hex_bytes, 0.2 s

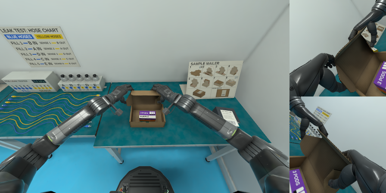R 71 499 456, -32 84 44, -50 -55 68, 68, tips 18 5 125, 21 88 126, 4 88 125, -13 89 121, -27 89 109. L -101 497 452, 29 83 47, -45 55 -70, 69, tips 17 -5 125, 21 -89 125, 4 -89 126, -13 -89 122, -27 -91 109. Base. Head 0 47. Camera 676, 0 74 67, 100 0 0

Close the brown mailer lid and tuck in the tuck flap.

87D77681A80389E7085227E880F7FE80080080080080080080080080080080080087788B81780989B90F4AC7F38047F6800800800800800800800818800801811800800800800800800
